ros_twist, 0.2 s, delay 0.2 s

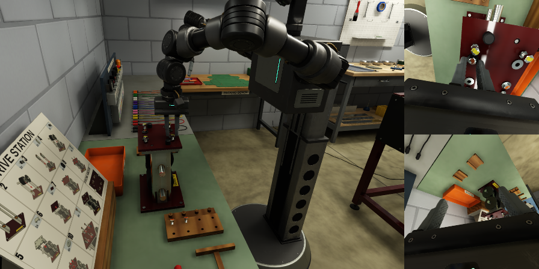R 454 -333 1122, 25 40 -88, -85 53 0, 100. L 563 176 1026, -1 0 -100, 100 -10 0, 20. Camera 667 950 1394, -24 -87 -43, -97 24 4

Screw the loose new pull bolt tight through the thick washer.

right_twist: {linear: {x: 0.000, y: 0.000, z: 0.000}, angular: {x: 0.00, y: 0.00, z: 0.00}}
right_gripper: {position: 0.100}
left_twist: {linear: {x: 0.009, y: 0.008, z: 0.003}, angular: {x: 0.01, y: 0.01, z: 2.11}}
left_gripper: {position: 0.020}
